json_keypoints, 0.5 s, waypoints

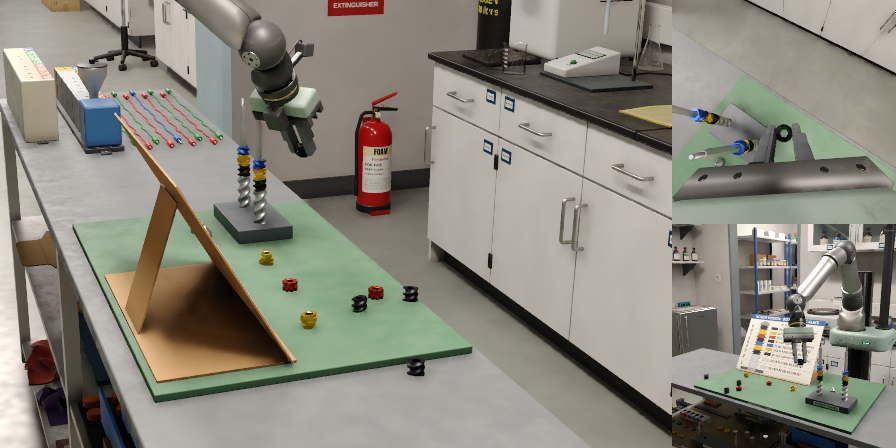R 711 40 187, 42 33 -85, 62 -78 1, 22. Base. Camera 97 -1693 661, 35 88 -32, 93 -36 1
{"arm": {"points": [660.7, 1.3, 288.6, 698.0, 56.8, 186.8, 724.0, 24.0, 187.0]}, "base": [0.0, 0.0, 0.000]}

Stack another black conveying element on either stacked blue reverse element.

{"arm": {"points": [621.5, 100.9, 370.6, 666.0, 147.4, 268.9, 678.5, 131.2, 269.0]}, "base": [0.0, -0.1, 0.000]}
